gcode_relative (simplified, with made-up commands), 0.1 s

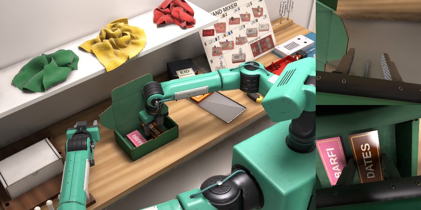R 634 157 37, 14 0 -99, 7 -100 1, 51. L 685 408 159, 83 -41 -38, 44 90 -1, 55. Base. Camera -438 686 1211, 67 -35 -66, -51 -86 -6

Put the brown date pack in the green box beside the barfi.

T1 G91 G1 X-0.2 Y0.3 Z-4.3 A0.0 B0.0 C0.0 S50.1
